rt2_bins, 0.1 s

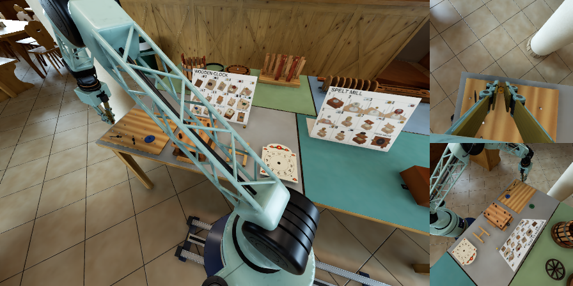R 980 405 62, 15 12 -98, 69 -72 1, 16. Base. Head -30 50. Camera 46 172 671, 55 -32 -77, -50 -87 0

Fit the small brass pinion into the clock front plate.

0 117 116 136 128 128 128 242 128 128 128 128 128
